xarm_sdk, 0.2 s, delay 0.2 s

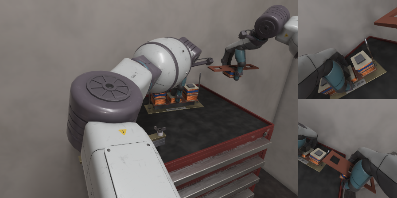R 948 -258 159, 3 0 -100, 100 -1 3, 51, tips 21 25 153, 30 96 155, 6 97 155. L 1003 -27 60, 3 1 -100, -100 1 -3, 51, tips 22 -23 153, 30 -94 155, 6 -95 154. Camera 235 292 455, 86 -23 -45, -25 -97 0
right.set_servo_cartesian([948.0, -258.1, 158.6, 178.2, 0.0, 89.2])
right.set_gripper_position(361)
right.move_thumb(21.4, 25.3, 153.1)
right.move_index(29.5, 95.9, 154.5)
right.move_middle(5.6, 96.6, 154.5)
left.set_servo_cartesian([1003.3, -27.2, 59.8, -178.3, 0.4, -90.4])
left.set_gripper_position(363)
left.move_thumb(22.0, -23.2, 153.3)
left.move_index(29.6, -94.0, 154.9)
left.move_middle(6.4, -94.9, 154.3)

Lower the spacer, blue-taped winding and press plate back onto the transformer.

right.set_servo_cartesian([947.3, -258.1, 160.2, 178.1, 0.1, 89.2])
right.set_gripper_position(256)
right.move_thumb(23.1, 44.3, 149.1)
right.move_index(30.0, 84.8, 153.4)
right.move_middle(5.8, 90.5, 153.2)
left.set_servo_cartesian([1003.0, -26.7, 59.9, -178.3, 0.4, -90.3])
left.set_gripper_position(431)
left.move_thumb(22.1, -16.5, 153.4)
left.move_index(29.7, -100.2, 155.1)
left.move_middle(6.4, -101.7, 154.5)
